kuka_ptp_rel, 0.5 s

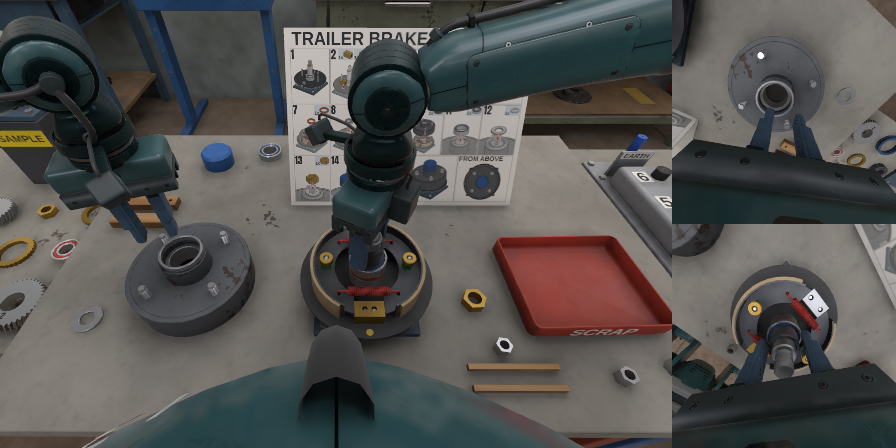R joints 112 22 -109 112 106 -74 25, 371 -43 115, 0 0 -100, 87 -50 0, 47. L joints 108 59 -105 120 -81 86 -103, 388 238 127, 0 0 -100, -30 95 0, 27. Torso joints 365. Base. Camera 108 0 451, 66 0 -75, 0 -100 0

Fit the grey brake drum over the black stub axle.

R: PTP_REL {A1 2.65, A2 -0.93, A3 5.57, A4 -2.64, A5 5.25, A6 -6.50, A7 -14.18}
L: PTP_REL {A1 -2.51, A2 -1.40, A3 -0.36, A4 -12.33, A5 8.75, A6 1.92, A7 -1.25}
